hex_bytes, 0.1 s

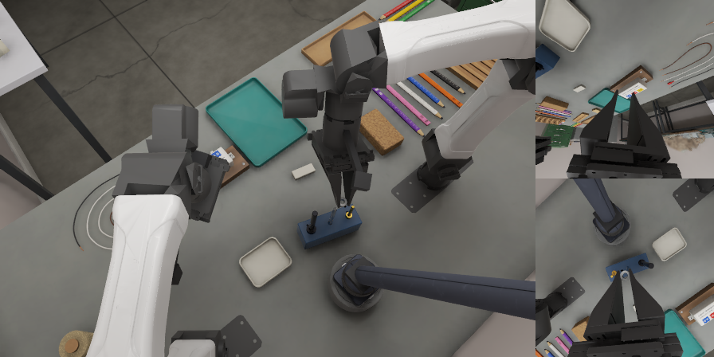R 111 595 249, 0 91 -41, -98 -8 -18, 15. L -137 608 238, 4 92 39, -95 -9 31, 22. Camera 1557, -2 90 44, 100 3 0

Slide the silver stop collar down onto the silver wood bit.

7D782A80B81381D8A0D74800800800800800800B47
